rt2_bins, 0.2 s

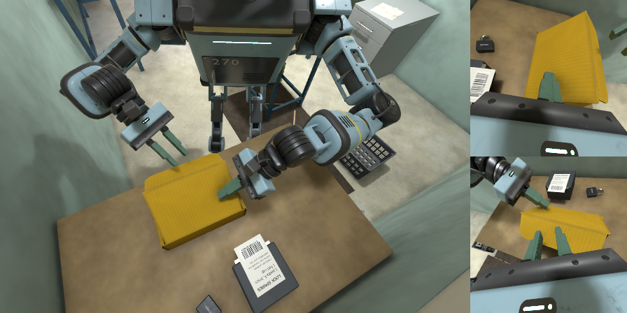R 512 -156 190, 46 65 -60, 81 -58 0, 26. L 586 -45 133, 30 -73 -61, -92 -38 0, 0. Base. Camera 762 -27 638, -49 2 -87, 0 100 2

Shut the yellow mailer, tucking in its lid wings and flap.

0 126 127 122 127 128 129 195 128 128 128 128 128 128 254 128 128 128
